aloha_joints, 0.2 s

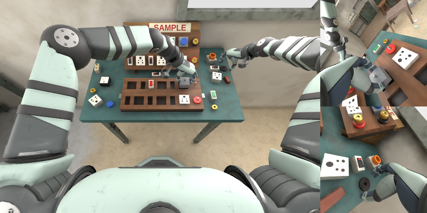R joints 116 32 7 68 -13 -25 -53, 631 -343 31, 1 0 -100, 86 50 0, 54, tips 13 6 104, 20 72 105, 5 73 105, -8 34 55. L joints 108 2 59 74 23 -29 -88, 504 -114 66, 1 0 -100, 1 100 0, 38, tips 12 -14 104, 20 -65 105, 5 -65 105, -9 -35 47. Torso joints 658. Base. Head 0 63. Camera 119 -2 571, 45 0 -89, 0 -100 0
[1.877, 0.031, 1.032, 1.298, 0.409, -0.512, -1.532, 0.48, 0.012, -0.014, 0.104, 0.020, -0.065, 0.105, 0.005, -0.065, 0.105, -0.009, -0.035, 0.047, 2.029, 0.560, 0.116, 1.178, -0.232, -0.438, -0.923, 0.67, 0.013, 0.006, 0.104, 0.020, 0.072, 0.105, 0.005, 0.073, 0.105, -0.008, 0.034, 0.055, 0.658, 0.000, 0.000, 0.000, -0.001, 1.100]

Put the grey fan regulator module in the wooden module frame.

[1.879, 0.033, 1.031, 1.300, 0.409, -0.513, -1.532, 0.29, 0.014, -0.038, 0.098, 0.019, -0.052, 0.103, 0.005, -0.053, 0.102, -0.009, -0.035, 0.047, 2.035, 0.559, 0.114, 1.187, -0.230, -0.434, -0.922, 0.67, 0.013, 0.006, 0.104, 0.020, 0.073, 0.105, 0.005, 0.073, 0.105, -0.008, 0.034, 0.056, 0.658, 0.000, 0.000, 0.000, -0.001, 1.100]
